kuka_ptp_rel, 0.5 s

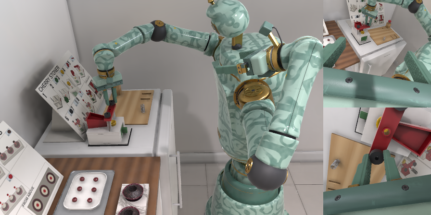R joints 122 8 -113 60 -94 101 -103, 606 -71 159, 1 0 -100, 89 46 0, 24. L joints 83 74 36 130 -84 123 -3, 189 284 455, 66 -68 -33, -72 -70 1, 110. Torso joints 254. Base. Camera 403 1105 831, -1 -85 -53, -100 5 -7

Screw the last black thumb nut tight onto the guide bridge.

R: PTP_REL {A1 -0.06, A2 -0.66, A3 -0.60, A4 -0.93, A5 0.60, A6 -0.03, A7 -48.75}
R: GRIP(0.0)
L: PTP_REL {A1 0.03, A2 0.05, A3 -0.08, A4 0.02, A5 0.06, A6 -0.11, A7 0.05}
